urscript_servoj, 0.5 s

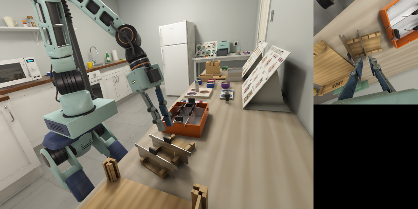R joints 29 10 36 127 -29 27 42, 489 3 131, 36 -8 -93, 23 97 0, 24. Torso joints 267. Base. Camera 716 -364 366, -52 77 -37, 85 51 -13
servoj([0.5143, 0.1779, 0.6314, 2.2088, -0.5019, 0.4703, 0.7334])
rq_move(211)
set_torso([0.267])
set_base([0.000, 0.000, 0.0000])

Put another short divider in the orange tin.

servoj([0.4991, 0.1882, 0.6148, 2.2156, -0.5367, 0.4583, 0.7640])
